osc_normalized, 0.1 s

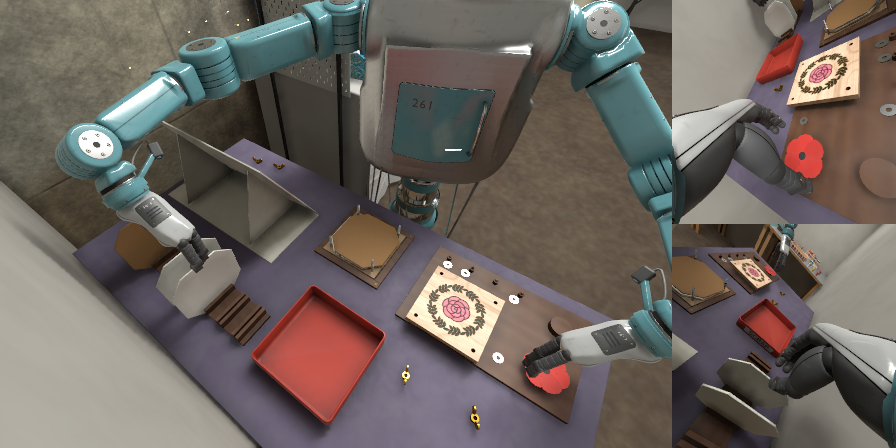R 579 -404 178, -1 -2 -100, 38 92 -2, 18, tips 15 30 124, 21 63 125, 4 64 125. L 571 259 63, 0 0 -100, -38 92 0, 89, tips 15 5 124, 21 -99 125, 4 -99 125. Base. Camera 830 -54 656, -61 -18 -77, -25 97 -3

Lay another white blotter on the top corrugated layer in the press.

[0.000, 0.000, 0.000, 0.000, 0.000, 0.000, 0.62, 0.000, 0.000, 0.000, 0.000, 0.000, 0.000, 0.000, 0.000, 0.000, 0.000, 0.000, 0.000, 0.000, 0.000, 0.000, -0.85, 0.000, 0.000, 0.000, 0.000, 0.000, 0.000, 0.000, 0.000, 0.000, 0.000, 0.000, 0.000]
